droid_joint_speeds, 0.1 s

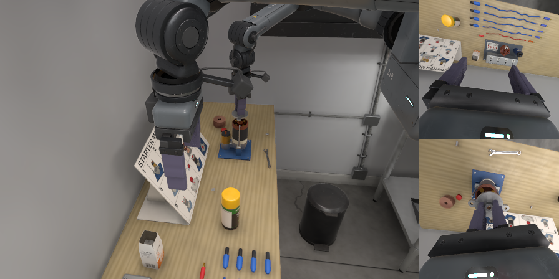R joints 96 50 -112 102 -72 1 121, 473 -297 200, 0 1 -100, -35 94 1, 19. L joints 141 36 -135 90 -80 39 131, 518 321 479, 0 0 -100, 0 100 0, 94. Torso joints 762. Base. Camera 407 676 797, 15 -78 -60, -99 -17 -3

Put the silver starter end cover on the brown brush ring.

[-0.04, -0.01, -0.12, -0.02, 0.15, -0.05, -0.02, 1.00, 0.01, -0.01, 0.00, -0.01, -0.01, 0.01, -0.01, 0.00, -0.007, 0.000, 0.000, 0.00]
